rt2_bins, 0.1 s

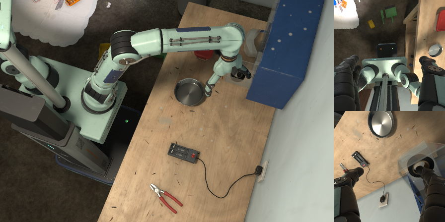R 213 -739 319, -16 -7 -98, 76 -65 -7, 150, tips 0 -80 177, 15 80 178, -15 104 171. L 362 -71 509, 0 0 -100, 0 -100 0, 152, tips 0 92 177, 15 -91 178, -15 -91 178. Camera -384 -790 1570, 31 18 -94, 35 -94 -6

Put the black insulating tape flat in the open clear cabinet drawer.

0 129 130 137 128 128 128 5 128 128 128 128 128 128 128 128 128 128 128 128 128 128 128 0 128 128 128 128 128 128 128 128 128
